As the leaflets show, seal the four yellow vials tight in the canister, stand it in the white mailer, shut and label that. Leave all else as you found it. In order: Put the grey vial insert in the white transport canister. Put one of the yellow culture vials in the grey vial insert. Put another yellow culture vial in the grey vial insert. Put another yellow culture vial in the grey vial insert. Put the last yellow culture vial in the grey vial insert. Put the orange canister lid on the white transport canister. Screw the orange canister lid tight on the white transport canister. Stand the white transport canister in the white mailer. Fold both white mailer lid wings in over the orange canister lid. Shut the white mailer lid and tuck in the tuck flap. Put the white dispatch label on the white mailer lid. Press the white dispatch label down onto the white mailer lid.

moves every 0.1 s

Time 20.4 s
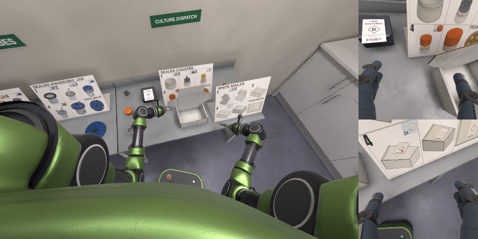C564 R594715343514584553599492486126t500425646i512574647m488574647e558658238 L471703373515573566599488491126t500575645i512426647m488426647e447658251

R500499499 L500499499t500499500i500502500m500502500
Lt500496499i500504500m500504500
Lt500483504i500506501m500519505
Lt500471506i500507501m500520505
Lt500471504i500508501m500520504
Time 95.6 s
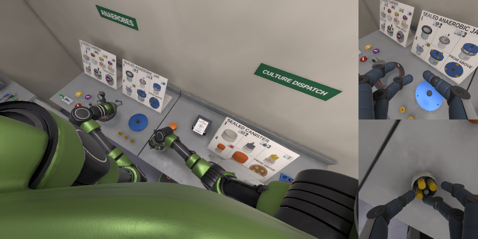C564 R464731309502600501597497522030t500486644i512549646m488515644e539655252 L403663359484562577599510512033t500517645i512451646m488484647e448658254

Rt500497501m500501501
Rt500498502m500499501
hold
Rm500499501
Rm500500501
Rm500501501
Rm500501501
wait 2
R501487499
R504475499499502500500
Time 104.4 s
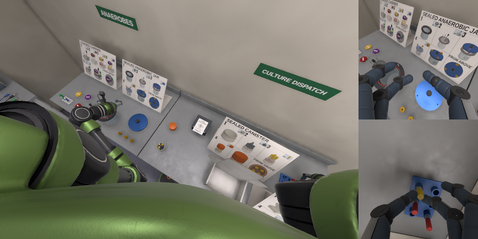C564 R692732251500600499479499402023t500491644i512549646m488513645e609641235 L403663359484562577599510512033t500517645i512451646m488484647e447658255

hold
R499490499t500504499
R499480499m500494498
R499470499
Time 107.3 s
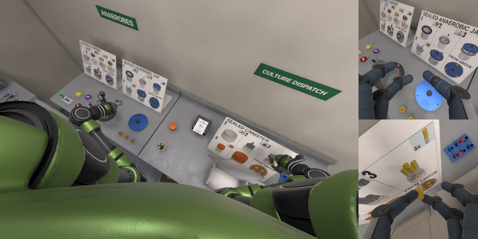C564 R626689277518597516552504415023t500491644i512549646m488513645e544657232 L403663359484562577599510512033t500517645i512451646m488484647e448658254

R438500545494474500500
R438501544494474500500
R437503544494474500500
R436504542494474500500
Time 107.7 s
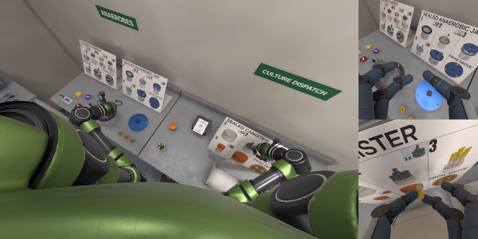C564 R607689291515598513573498432023t500491644i512549646m488513645e542656226 L403663359484562577599510512033t500517645i512451646m488484647e448658254

R434505540494474501500
R433505537494474501500
R432505535494474501500
R430504531495474500500
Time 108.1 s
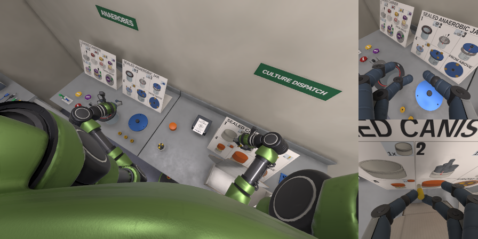C564 R586691303511599510589494454023t500491644i512549646m488513645e546657222 L403663359484562577599510512033t500517645i512451646m488484647e448658254

R428504528496474500500
R427503524497474500500
R425502520497473500500
R424502515498473500500
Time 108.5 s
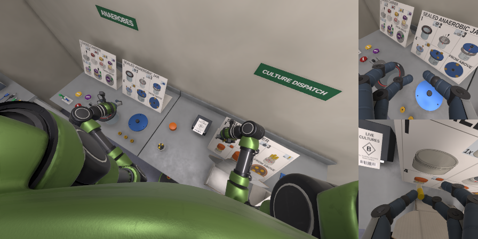C564 R564692311510599508598492480023t500491644i512549646m488513645e552657223 L403663359484562577599510512033t500517645i512451646m488484647e448658254

R423502512498473500500
R423502508499474501500
R423502505499474501500
R422503502499474501500
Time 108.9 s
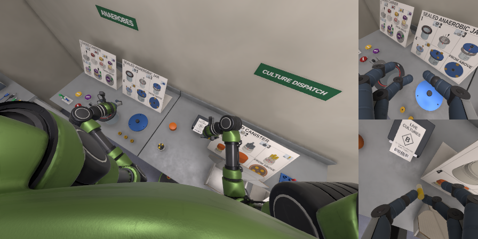C564 R541693314508599509599491509023t500491644i512549646m488513645e556658227 L403663359484562577599510512033t500517645i512451646m488484647e448658254

R422504499499473501500
R422506497499473501500
R423508495498473501500
R423510493498474501500
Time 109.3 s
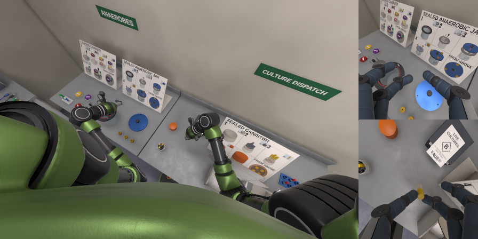C564 R521694314506599510594491533023t500491644i512549646m488513645e556658235 L403663359484562577599510512033t500517645i512451646m488484647e448658254

R424513492497474501500
R425517491497474502500
R427521490496473502500
R430526489495473502500
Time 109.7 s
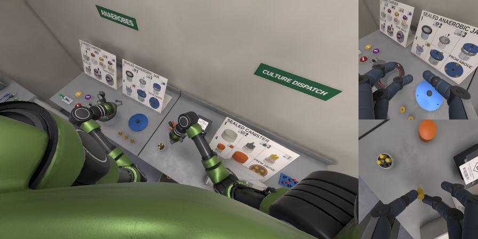C564 R498698312504600508582492557023t500491644i512549646m488513645e550657244 L403663359484562577599510512033t500517645i512451646m488484647e448658254

R434530489495474502500
R440535488495474501500
R449537489495476501500
R463536491496479501500
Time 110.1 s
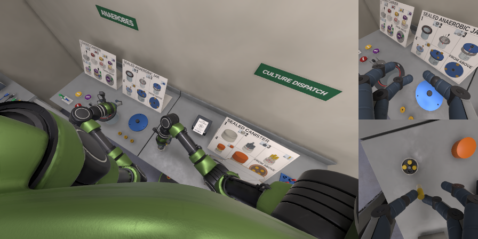C564 R476709308501600503560497580023t500491644i512549646m488513645e540655254 L403663359484562577599510512033t500517645i512451646m488484647e448658254

R476530493497484501500
R488520495499490501500
hold
R499504498500498501500
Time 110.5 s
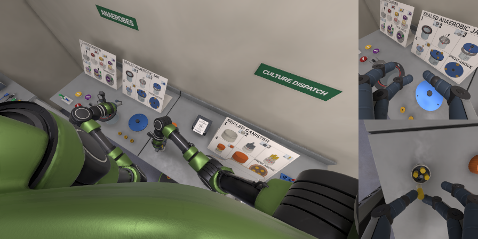C564 R470717307501600500548499588023t500491644i512549646m488513645e535653258 L403663359484562577599510512033t500517645i512451646m488484647e449658254

hold
hold
hold
hold
hold
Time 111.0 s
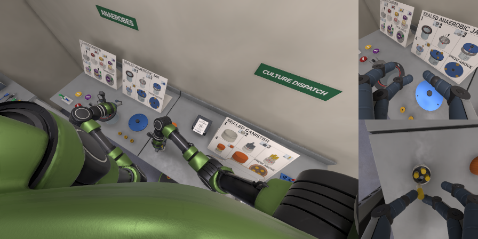C564 R469717307500600500547500588023t500491644i512549646m488513645e535652258 L403663359484562577599510512033t500517645i512451646m488484647e449658254

R502499499
hold
hold
R502500499
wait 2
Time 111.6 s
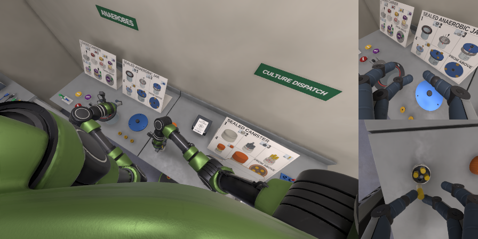C564 R470718307500600500547500588023t500491644i512549646m488513645e535653258 L403663359484562577599510512033t500517645i512451646m488484647e449658254

R498505501503500498500
R496510502506500497500
R496518502
R498524501504500498500
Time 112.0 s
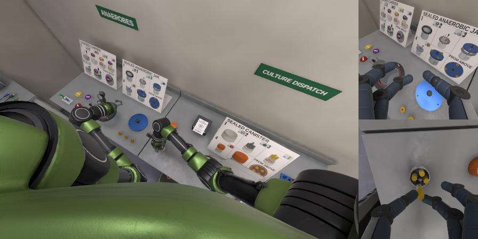C564 R469721308503600504547495588023t500491644i512549646m488513645e534652258 L403663359484562577599510512033t500517645i512451646m488484647e449658254

R500526499
R501524499
R501521499
R501518499
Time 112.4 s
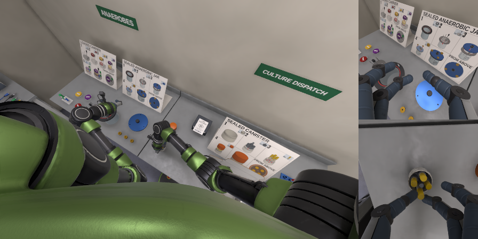C564 R469729308503600505547494588023t500491644i512549646m488513645e533652259 L403663359484562577599510512033t500517645i512451646m488484647e449658254

R501513499
hold
R500503499
hold
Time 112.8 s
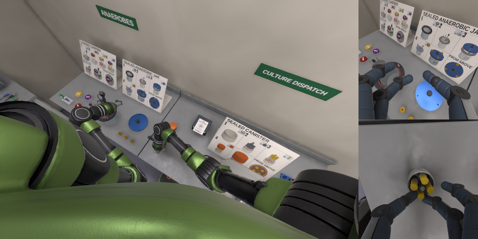C564 R469731308503600505547494588023t500491644i512549646m488513645e533651259 L403663359484562577599510512033t500517645i512451646m488484647e449658254

hold
hold
Rt500501499m500498499
Rt500498499m500502499
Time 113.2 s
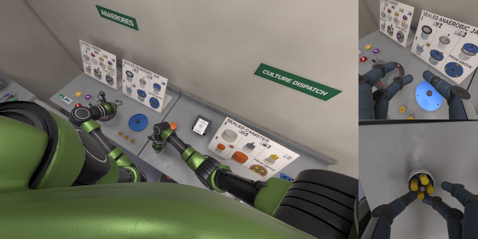C564 R469731308503600505547494588024t500491644i512549646m488513645e532651260 L403663359484562577599510512033t500517645i512451646m488484647e449658254

hold
Rt500498499m500502499
Rt500497499m500503500
Rt500496501m500502501
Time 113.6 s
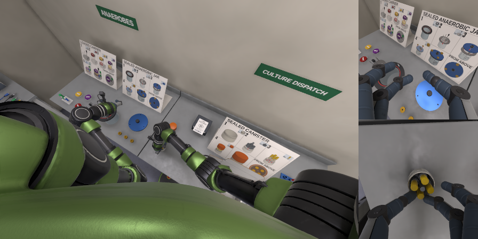C564 R469731308503600505547494588028t500488643i512549646m488516645e532651260 L403663359484562577599510512033t500517645i512451646m488484647e449658254

Rt500495502m500500501
hold
Rm500499501
hold
Rt500499501m500500501
hold
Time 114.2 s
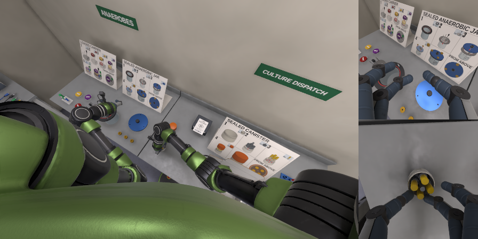C564 R469731308503600505547494588033t500483646i512549646m488516647e532651260 L403663359484562577599510512033t500517645i512451646m488484647e449658254

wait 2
R501487499500498500500t500488500i500479500m500512500
R501476501501496500500t500479500i500487500m500521500
R500471509502489501500t500473500i500499500m500527500
R500474518503483502500t500478500i500511500m500523500
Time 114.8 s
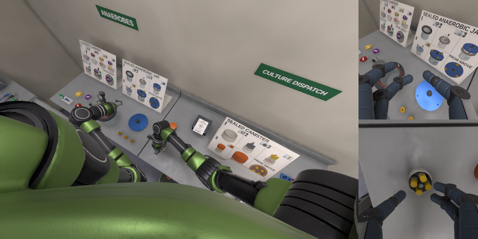C564 R469726308503600506544493590054t500464646i512538647m488534647e533652259 L403663359484562577599510512033t500517645i512451646m488484647e449658254

R500482527504477502500
R500489533505475502500t500494499
R501495535506474502500
R501497536506473503500
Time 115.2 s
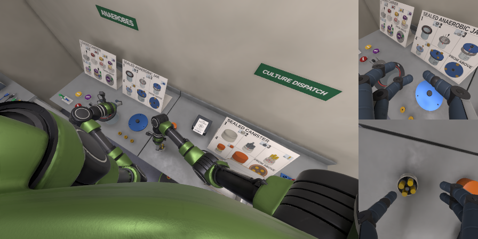C564 R468722318498599511521490597079t500451645i512547647m488548647e529649265 L403663359484562577599510512033t500517645i512451646m488484647e449658254

R502499534506473503500
R502500531506473502500
R504501527506473501500
R504502524505473501500
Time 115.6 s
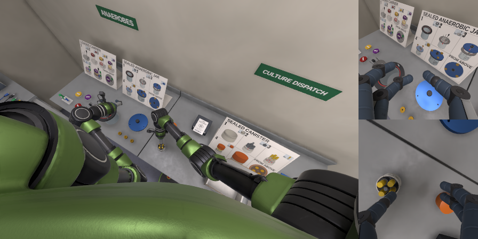C564 R469722328492598516493484598080t500451645i512548647m488548647e526645271 L403663359484562577599510512033t500517645i512451646m488484647e449658254

R504502521505473500500
R505502518504473500500
R505501515504473499500
R506500511504473499500
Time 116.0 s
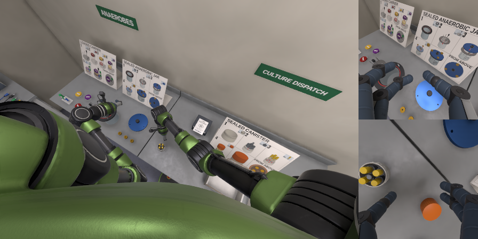C564 R470723334486598517465479592080t500451645i512548647m488548647e523642276 L403663359484562577599510512033t500517645i512451646m488484647e449658254

R506500509503473498500
R507501506503473498500
R507501505503473497500
R507500504503473497500
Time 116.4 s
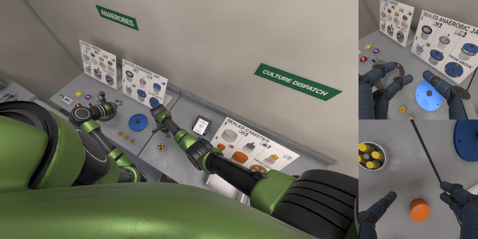C564 R471724337483597516440477577080t500451645i512548647m488548647e522640277 L403663359484562577599510512033t500517645i512451646m488484647e449658254

R507500503503472497500
R507500502502472497500
R507500501502473497500
R507500501502473496500
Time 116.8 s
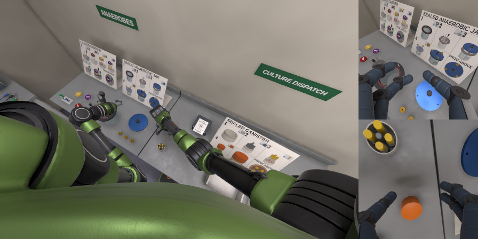C564 R473724338482598513420478556080t500451645i512548647m488548647e522641277 L403663359484562577599510512033t500517645i512451646m488484647e449658254

R507500501502473496500
R507499501502473496500
R507499502502473496500
R507500502502473496500
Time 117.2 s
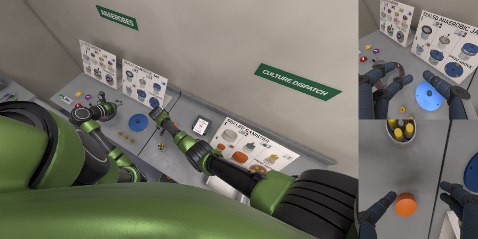C564 R475724339483598510407481530080t500451645i512548647m488548647e522641275 L403663359484562577599510512033t500517645i512451646m488484647e449658254

R507500503502473496500
R507500504501473496500
R507499505501473496500
R507499505501473496500
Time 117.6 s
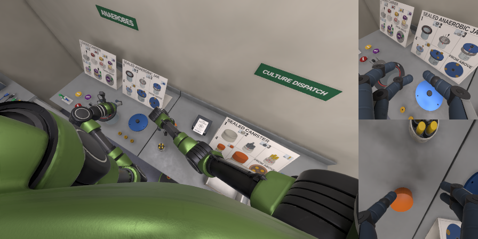C564 R477724340485599506401484502080t500451645i512548647m488548647e522642274 L403663359484562577599510512033t500517645i512451646m488484647e449658254

R507499506501473496500
R507499506501473496500
R506499506501473496500
R506499507501473496500
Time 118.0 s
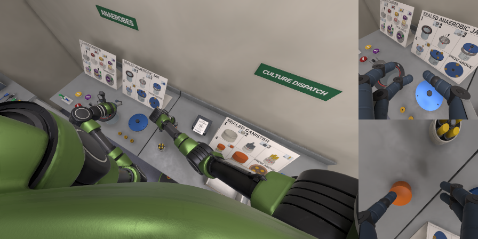C564 R479724342487599502404488474080t500451645i512548647m488548647e523643273 L403663359484562577599510512033t500517645i512451646m488484647e449658254

R506499507501473496500
R506499508501473496500
R506499508502473496500
R506498507502473497500
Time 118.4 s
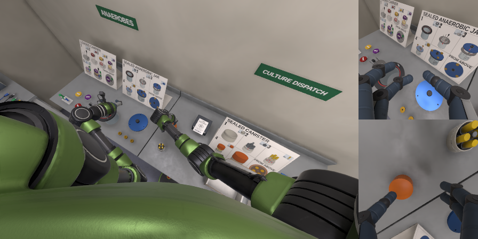C564 R480724345491600500414492450080t500451645i512548647m488548647e524644272 L403663359484562577599510512033t500517645i512451646m488484647e449658254

R506498507502473497500
R507497507501472497500
R507497507501472497500
R506497507501472498500
